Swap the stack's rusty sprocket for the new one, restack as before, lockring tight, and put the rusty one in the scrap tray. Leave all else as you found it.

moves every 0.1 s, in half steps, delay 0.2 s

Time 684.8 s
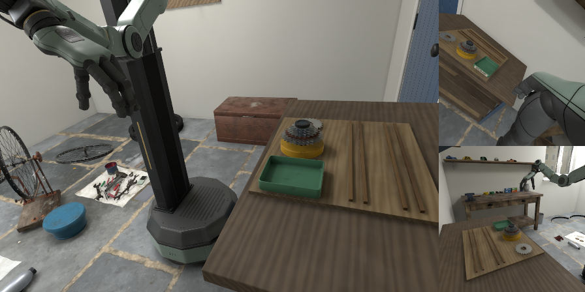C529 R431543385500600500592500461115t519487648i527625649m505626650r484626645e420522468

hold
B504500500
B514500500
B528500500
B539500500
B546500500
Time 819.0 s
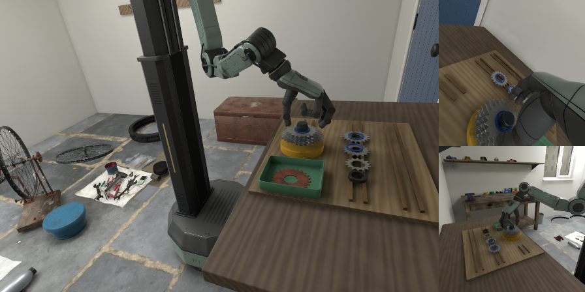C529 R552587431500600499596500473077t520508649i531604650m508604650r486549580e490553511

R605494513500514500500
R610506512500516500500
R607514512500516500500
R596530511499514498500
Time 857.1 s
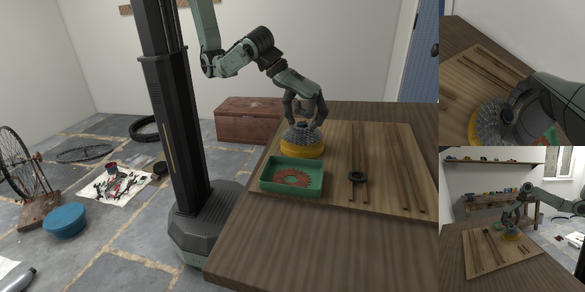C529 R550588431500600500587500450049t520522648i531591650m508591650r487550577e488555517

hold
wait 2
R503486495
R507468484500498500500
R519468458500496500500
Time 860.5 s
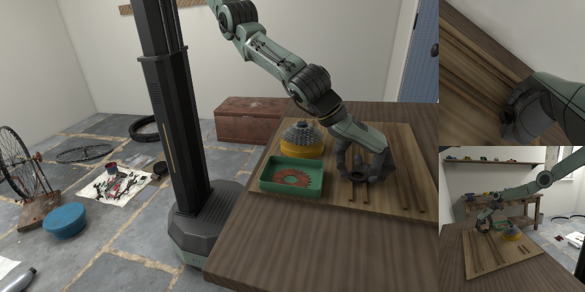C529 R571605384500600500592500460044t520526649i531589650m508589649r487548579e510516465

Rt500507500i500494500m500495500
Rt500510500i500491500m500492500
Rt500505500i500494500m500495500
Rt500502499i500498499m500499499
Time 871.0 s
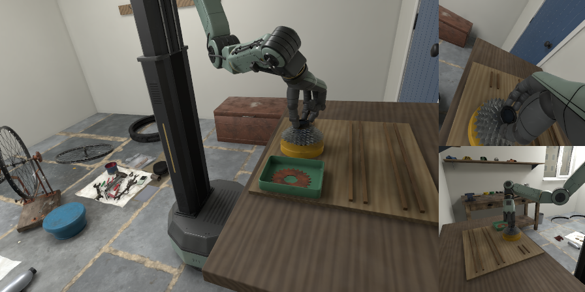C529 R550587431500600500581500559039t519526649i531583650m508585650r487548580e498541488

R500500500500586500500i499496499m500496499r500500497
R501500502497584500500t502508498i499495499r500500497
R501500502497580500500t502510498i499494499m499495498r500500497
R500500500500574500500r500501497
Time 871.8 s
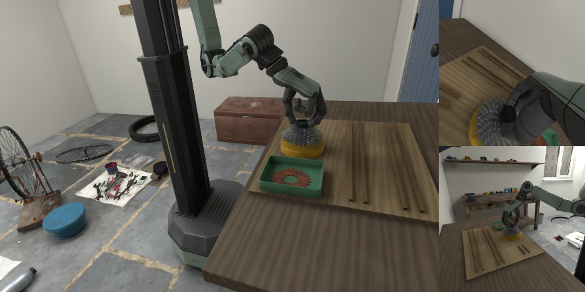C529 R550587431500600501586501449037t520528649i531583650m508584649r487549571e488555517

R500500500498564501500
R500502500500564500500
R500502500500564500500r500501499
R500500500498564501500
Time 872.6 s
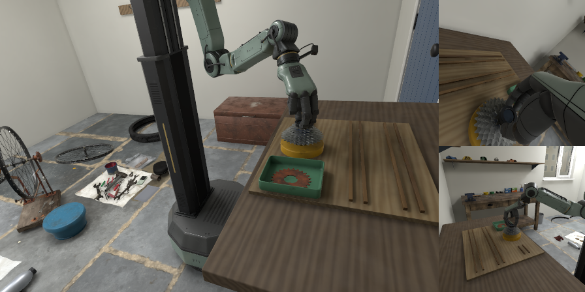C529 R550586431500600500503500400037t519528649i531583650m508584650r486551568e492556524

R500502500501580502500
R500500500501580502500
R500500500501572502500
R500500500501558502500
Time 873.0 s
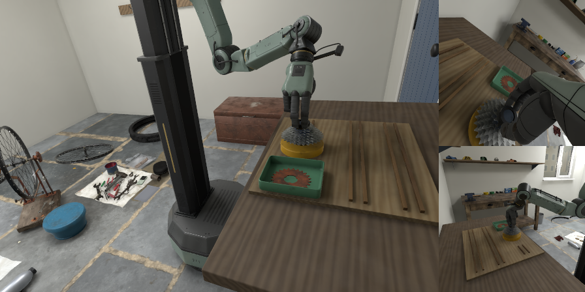C529 R550586431500600500447500415037t519528649i531583650m508584650r486551568e502553517

R500500500500534500500
hold
hold
hold
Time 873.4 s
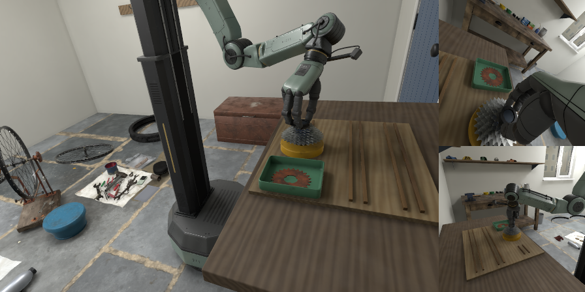C529 R550586431500600500416500445037t518528649i531583650m508584650r486551568e512547509

Rt502507499i499497499m500497499
R500502500500498500500t500501500i500499500m500499500
Rt500499500i500501500m500501500
R500502500500494500500
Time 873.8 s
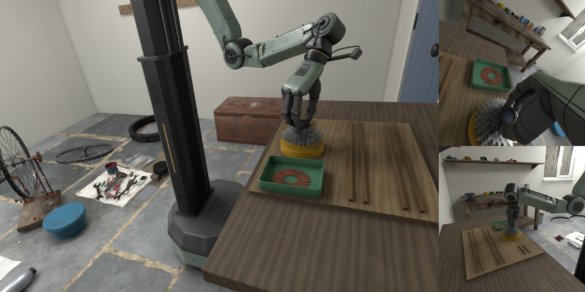C529 R550586431500600500416500445037t519527649i531583650m508584650r486551568e512547509

R500502500500474500500t500499500i500501500m500501500
R500500500500454500500i500501500m500502500
R500500500500436500500t500497500i500503500m500504500
R498500501500422500500i500503500m500503500
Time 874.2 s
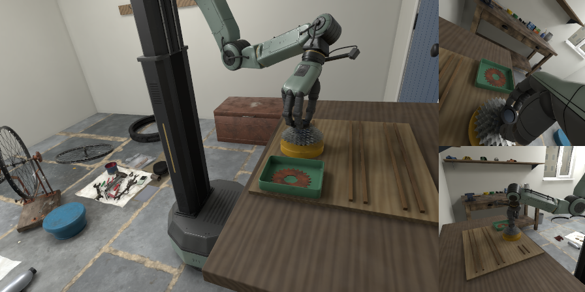C529 R550587431500600500425500434041t519525649i531585650m508586650r486551568e510549511

R498500501499418498500m500501500r500500501
R499498498499422498500t500500499i500502500r500499504
R499498498499426498500t500501500r500499506
R500500500499430498500r500499506
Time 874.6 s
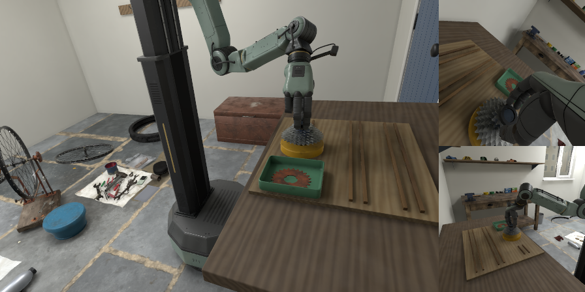C529 R550587431499600501467500406046t519523649i531588650m508589650r486551568e498554520

R500500500499434498500i500500499r500499506
R500500500500434497500r500498505
R500500500500436497500r500499504
R499498498499436498500
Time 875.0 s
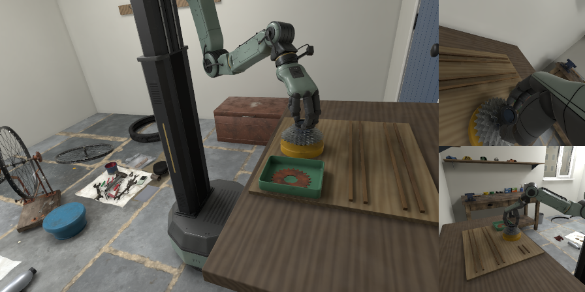C529 R550587431499600500526500404045t519524649i531589650m508588650r487549576e490557525

R499498498500436500500
R500500500502436499500
R502500499502434499500
R499500498502432499500
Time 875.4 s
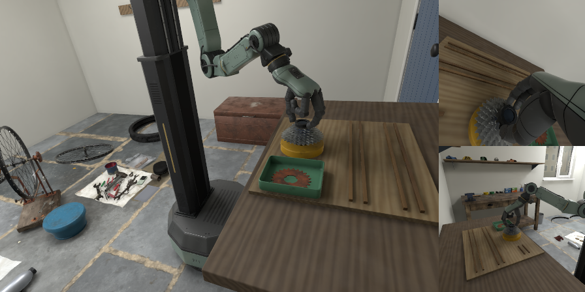C529 R550587431499600500570501428045t519524649i531589649m508588650r487549579e488557523

R499498498502430499500
R500500500500426500500
R500500500500420500500
R499500498503418500500
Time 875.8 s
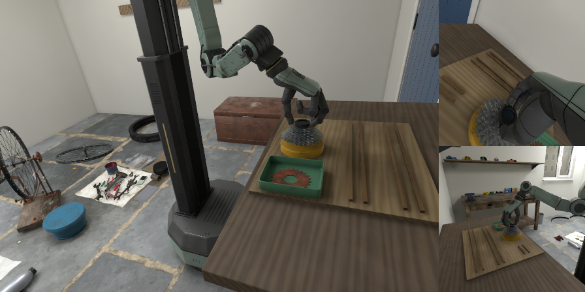C529 R550587431500600500596500474045t519524649i531589649m508588650r487549579e489554513

R500498497503416500500
R502498499501414502500
R500498500501426502500
R498498501501444502500
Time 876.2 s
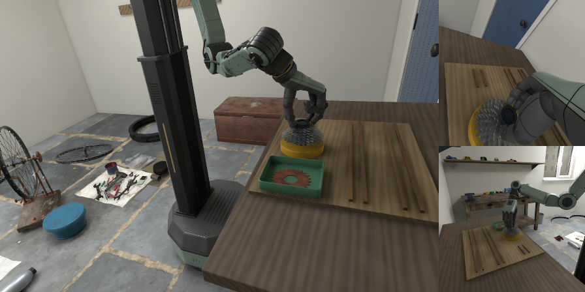C529 R550587431500600500596500529045t519524649i531589649m508588650r487549579e493547497

R500498503501470502500
R501500502500490500500
R500500500
hold
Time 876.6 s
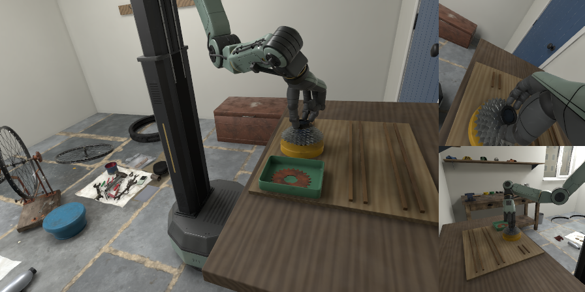C529 R550587431500600500575500566045t519524649i531589649m508588650r487549579e499540486

Rt500502500m500498500
R500500500501502502500t500506500i500496501m500495500
Ri500492501m500492500
R500500500500502500500t501500500i500490500m500495500
R500500500500506500500t501504499i499501499m500499499
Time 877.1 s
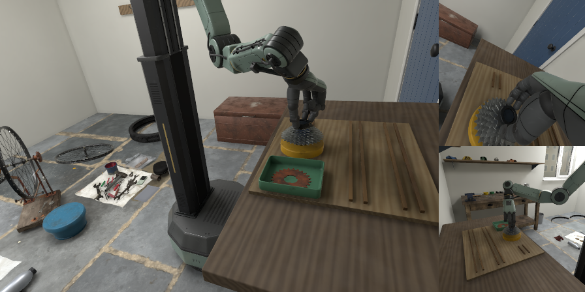C529 R550587431500600500575500566044t519525649i531589649m508587650r487549579e499540486

R498500501500524500500t501510498i499501499m500498498r500500497
R499500498500546500500t501514497i499500499m500496498
R498500501500568500500i500497500r500500496
R500500503500582500500i500495499m500494499r500500497
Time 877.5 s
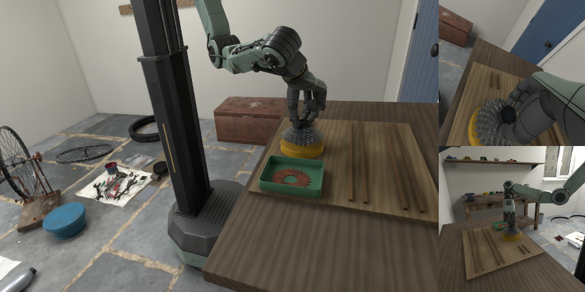C529 R550587431499600500580500559039t519527649i531585650m508585650r487549579e498541488

R503500503499586498500i499495499r500500497
R501500502497584500500r500500497
R501500502498582501500t503511498r500501497
R501502502500576500500
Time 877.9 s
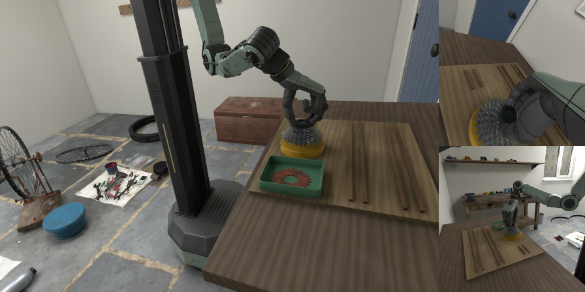C529 R550587431499600501599500514037t518529648i531585650m508584650r487549574e491550502

R501502502499570498500r500501497
R501500502497568500500
R501500502498568501500r500501497
R503502500498566501500
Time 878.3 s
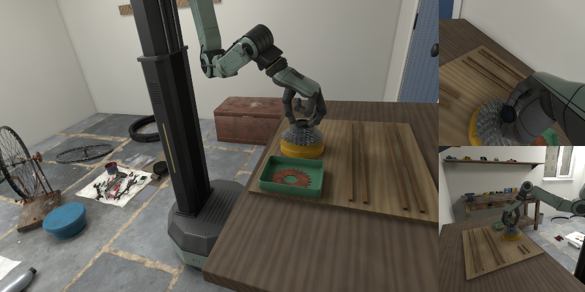C529 R549587431500600501586500449037t519528648i531584650m508584650r487550571e488555517

R503502500498564501500
R503500500500564500500
R503502500500564500500
R502502499500564503500
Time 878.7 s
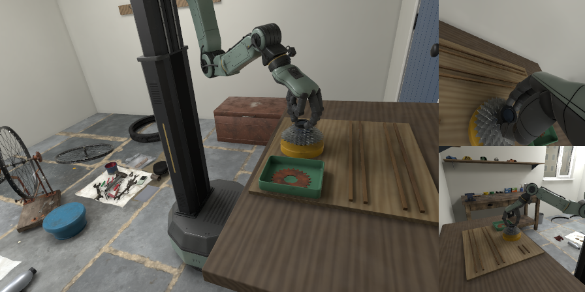C529 R549587431500600500550500414037t519528648i531584650m508584650r487551568e488557524

R502502499500566503500
R502502499500570503500
R502502499501572502500
R502502499501574502500
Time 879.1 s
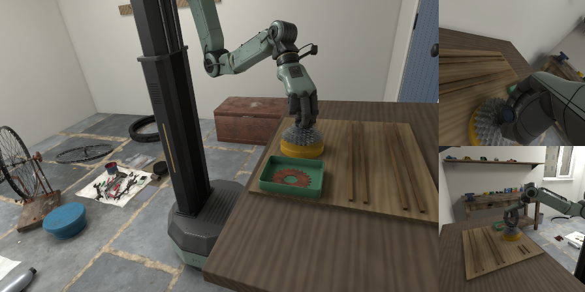C529 R550587431500600500503500400037t519528648i531584650m508584650r487551568e492556524

R502502499500580503500
R502502499500582503500
R502500499501574502500
R500500497501560502500
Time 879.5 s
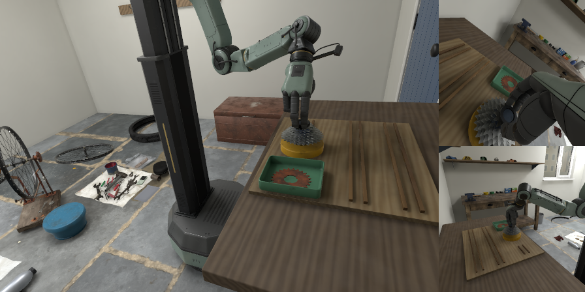C529 R550587431501600500448500415037t519528648i531584650m508584650r487551568e502553517

R500500497501534502500
hold
R500500500501502502500
hold
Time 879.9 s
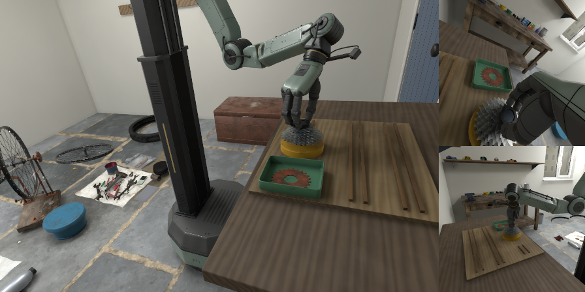C529 R550587431500600499417500445037t518528648i530584650m508584650r487551568e511548510

Rt502510499i500498500r500501500
Rt501504500i500499500m500498500
R499502498500498500500t499500500i500500499m500501500r500499500
Rt500499500i500501500r500499500
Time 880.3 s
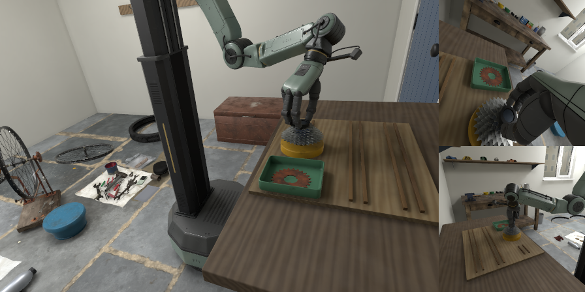C529 R550587431500600500416500445037t519528648i531584650m508584650r487551568e512547509

R502502499500494500500m500501500
R502502499501478502500t500500499i500502501m500501500
R500502500501456502500t500498500i500502500m500502500
R498500501500436500500t500498500i500501500m500502500
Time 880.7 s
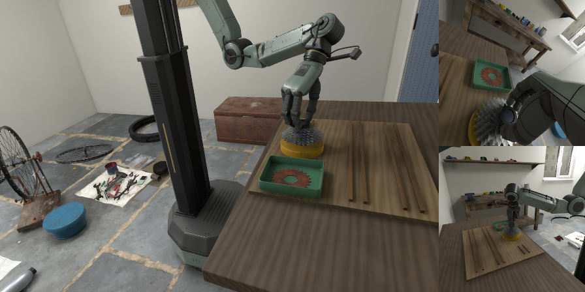C529 R550587431500600500418500443040t518526649i531585650m508585650r487551568e511548510

R498500501499422498500t500499500m500502500
R498500501499418498500m500502500r500500501
R498500501499422498500r500499504
R500500500499426498500r500499505
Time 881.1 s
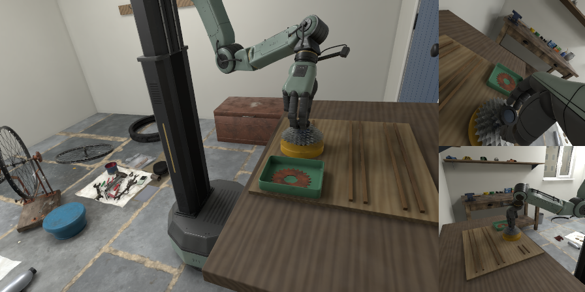C529 R550587431499600501444500417044t518524649i531587650m508587650r487551568e502553517

R500500500499428498500t501500500i500501500r500499506
R500500500499432498500r500499505
R500498500500436497500r500499504
R499498498502436499500r500499504
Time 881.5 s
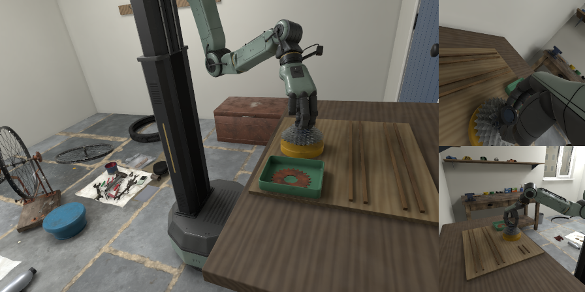C529 R550587431499600500500500400045t518524648i531587650m508588650r487550572e492556524

R499500498500436500500
R500500500499436498500r500500502
R500500500500436497500
R499500498502434499500r500500501
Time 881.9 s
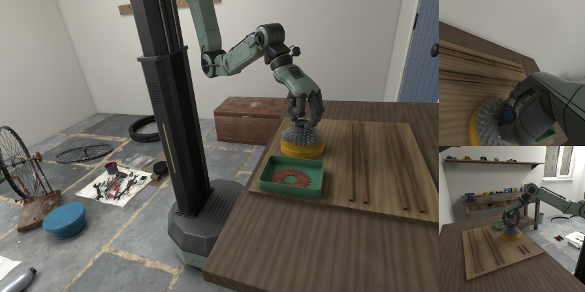C529 R550587431499600500554501416045t519524648i531588650m508588650r487548578e488557524

R499500498502432499500
R500498500502430499500
R500498500500426500500
R500500500500420500500
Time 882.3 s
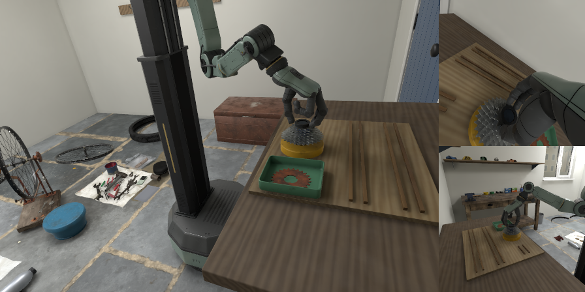C529 R550587431500600500588500453045t519524648i531588650m508588650r487548579e488555516

R500500500503418500500
R499500498503416500500
R499500498501414502500
R500498500501424502500
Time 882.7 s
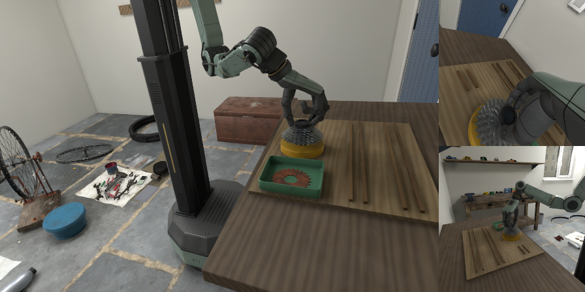C529 R550587431500600499599500511045t519524648i531588650m508588650r487548580e492550502

R501498502501442502500
R501498502501466502500
hold
hold
